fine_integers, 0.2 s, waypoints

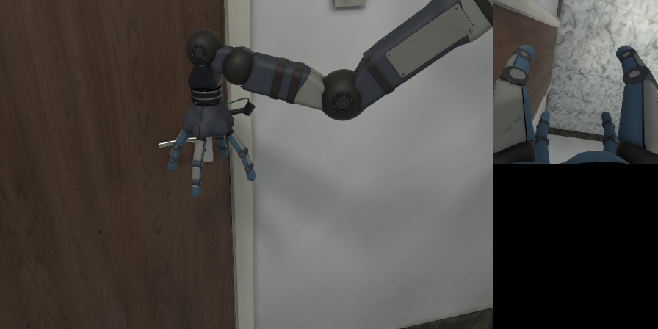R 506 40 1029, 0 0 -100, 0 100 0, 150, tips 0 -86 147, 86 0 147, 0 86 147, -86 0 147. Base. Camera 197 860 1489, 24 -86 -46, -96 -26 -2
50591,3982,102891,1,-31415,-18,15010,0,-8581,14668,8563,-1,14674,8,8563,14674,-8563,2,14674,0,0,0

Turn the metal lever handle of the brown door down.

50528,3999,102860,11,-31418,3,15010,0,-8580,14669,8560,-1,14675,8,8560,14675,-8561,2,14675,1032,330,-122
